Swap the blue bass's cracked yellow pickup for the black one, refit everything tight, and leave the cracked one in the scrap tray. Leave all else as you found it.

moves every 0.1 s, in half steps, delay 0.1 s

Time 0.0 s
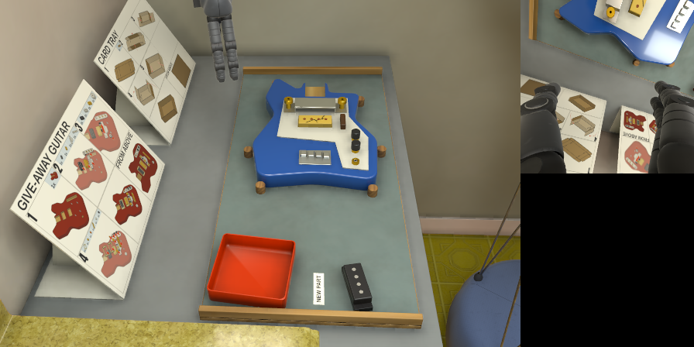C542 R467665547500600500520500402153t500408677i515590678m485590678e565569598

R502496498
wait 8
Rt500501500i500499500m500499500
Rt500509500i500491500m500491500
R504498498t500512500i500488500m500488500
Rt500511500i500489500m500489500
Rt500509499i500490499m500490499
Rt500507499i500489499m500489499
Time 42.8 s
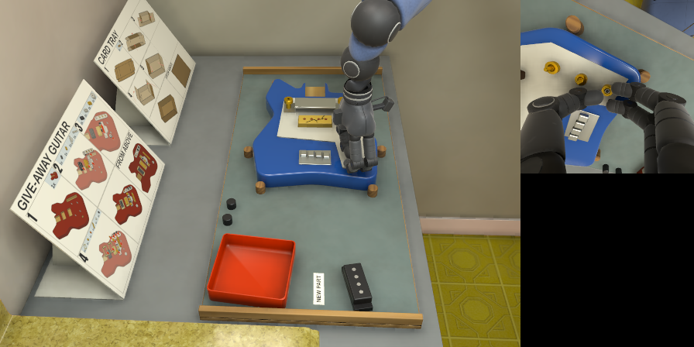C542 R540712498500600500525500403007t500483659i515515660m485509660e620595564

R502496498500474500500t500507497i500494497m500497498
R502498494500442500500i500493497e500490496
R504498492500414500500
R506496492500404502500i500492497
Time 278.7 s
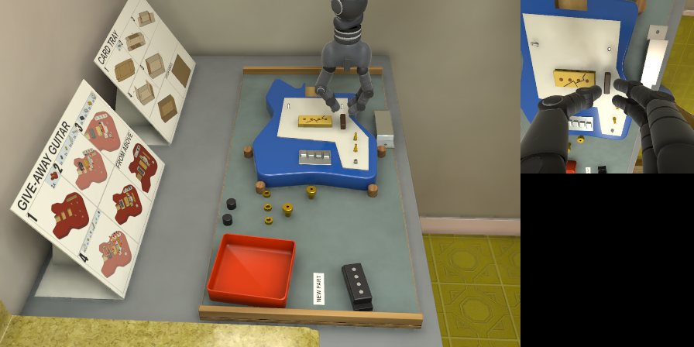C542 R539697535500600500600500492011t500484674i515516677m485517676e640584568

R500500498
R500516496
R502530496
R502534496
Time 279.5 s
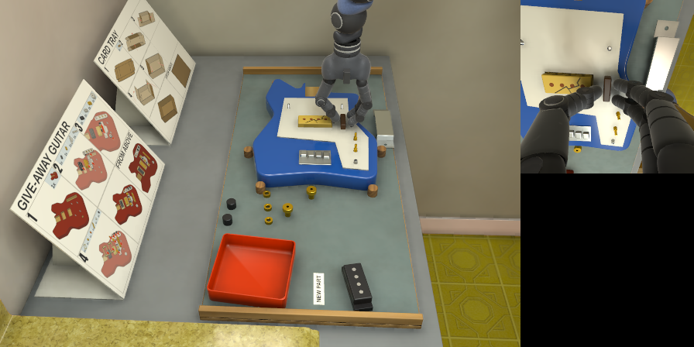C542 R539706535500600500600500492014t500482675i515518678m485518678e637588569

R500504498t500503500i500497499m500497499
R500506498i500497499
R500506496t500502500i500496499m500497499
R502506496m500497499
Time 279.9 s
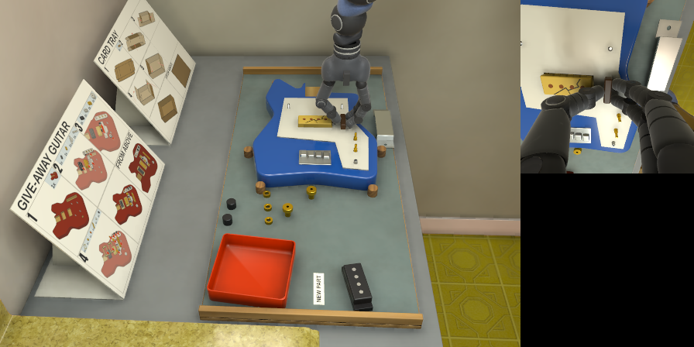C542 R539707535500600500600500492010t500484675i515516678m485516677e637588570

hold
hold
hold
Rt500508497i500492497m500492498
Rt500517492i500485494m500485494
Rt500525487i500479491m500479491
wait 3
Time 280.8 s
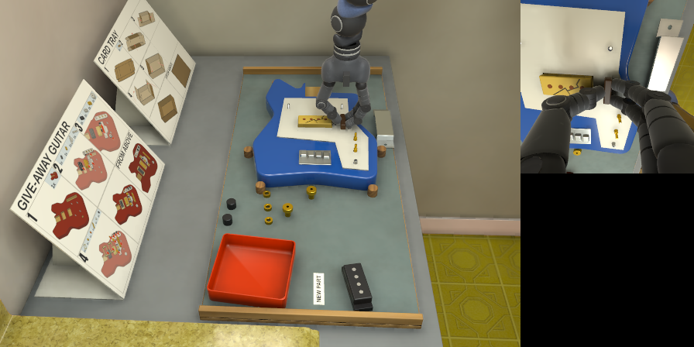C542 R539707535500600500600500492007t500485675i515515677m485515677e637588570

R502480498
R502458496
R503436488
R505426476e509468486
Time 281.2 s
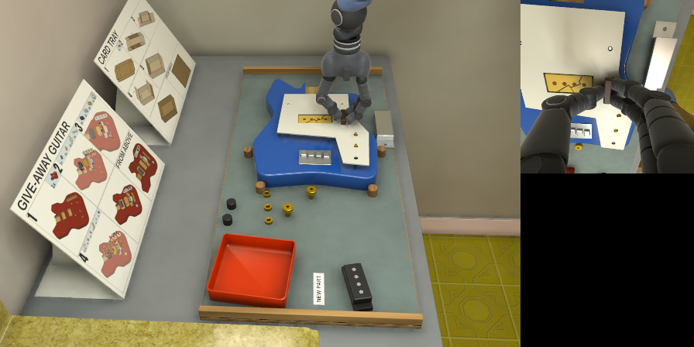C542 R539698534500600499600500492007t500485675i515515677m485515677e639585569

R511442453e501472486
R514468433e493482488
R517486421e485490489
R519494419e483494489
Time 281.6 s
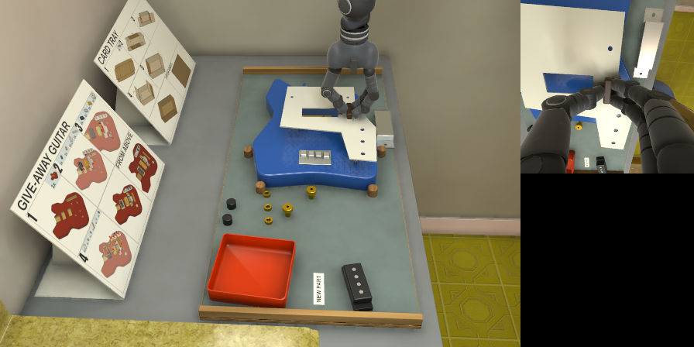C542 R542692519500600500600500492007t500485675i515515677m485515677e638580565

R519496417e481494489
R519496419e479494487
R519496417
R521498417
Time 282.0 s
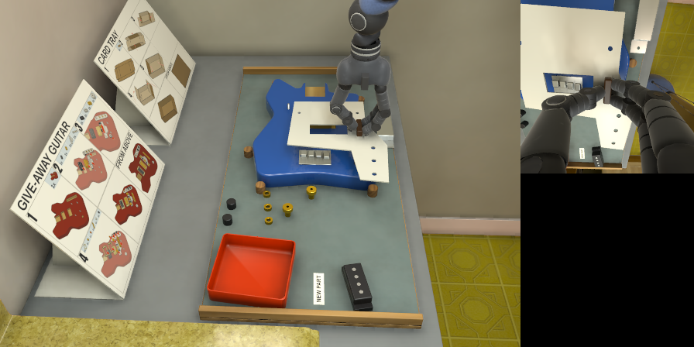C542 R546692502500600500600500492007t500485675i515515677m485515677e633577562

R519496419
R519496419e469490478
R519496419e469488476
R519496419e467492476
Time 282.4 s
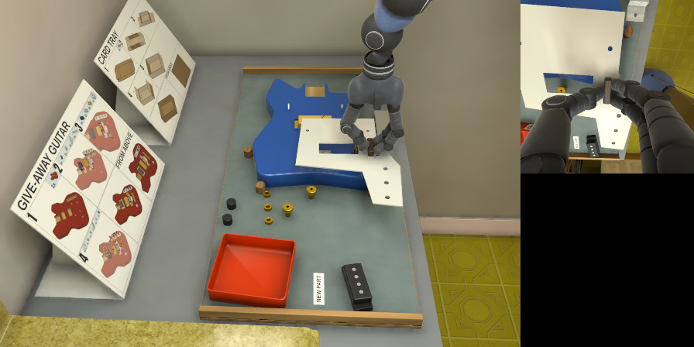C542 R549692487500600500600500492007t500485675i515515677m485515677e626574557

R519498419e467494476
R519498419
R519496419
R519494419
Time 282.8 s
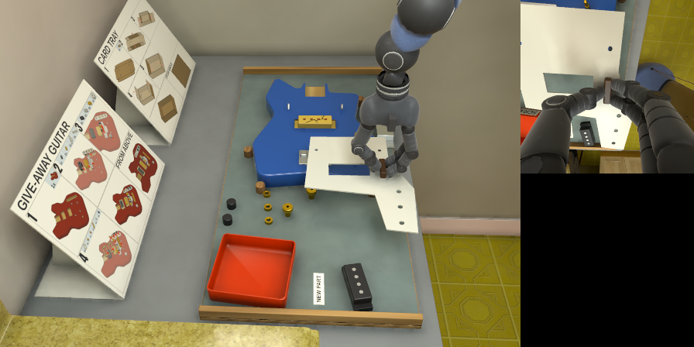C542 R553692467500600500600500492007t500485675i515515677m485515677e617572550

R519496417e460490462
R519500421
R518514427
R516534439
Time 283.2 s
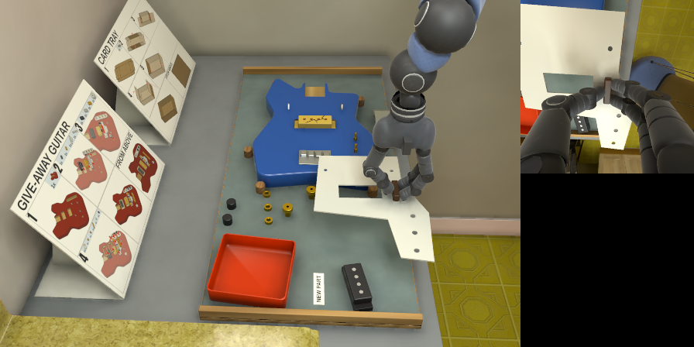C542 R557695451500600500600500492007t500485675i515515677m485515677e607570541

R508554462500500500500e451530481
R505568484e458540494
R502568496e468546504
R502558498e476544507
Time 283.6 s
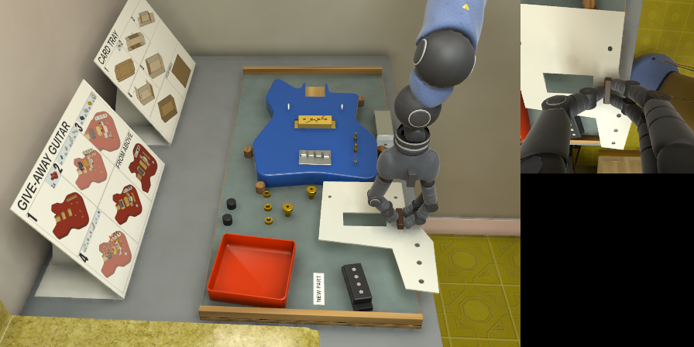C542 R557708448500600500600500492007t500485675i515515677m485515677e597577537

R502542498e482534505
R502530496e486526505
R502514498e496512506
R502504498e500508506
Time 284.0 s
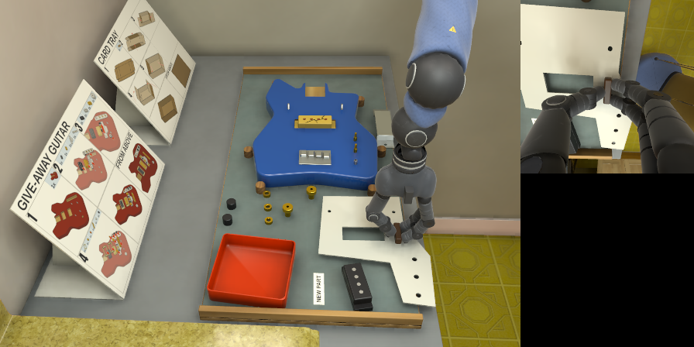C542 R557716448500600500600500492007t500485675i515515677m485515677e594582537

Re502506504
R500496498
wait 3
R500498498
hold
R500496498
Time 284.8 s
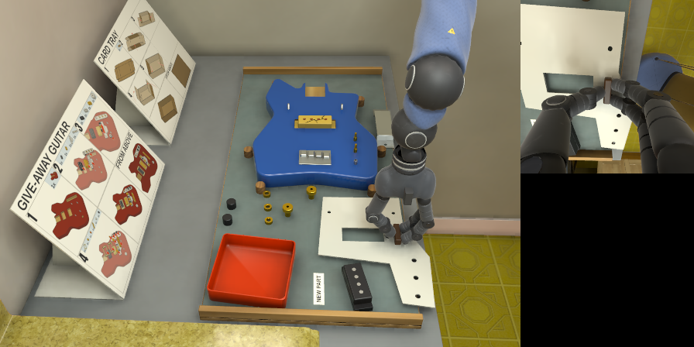C542 R557716448500600500600500492007t500485675i515515677m485515677e594582538

hold
hold
R500500498
R500504498
R502506496
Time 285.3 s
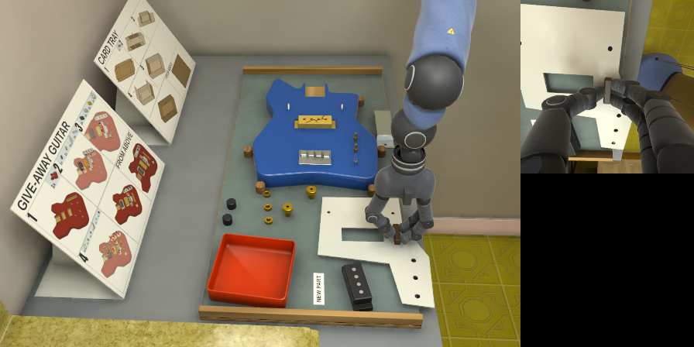C542 R557716448500600500600500492007t500485675i515515677m485515677e593583538

R502506496
R502506498
R502506498
R502504498
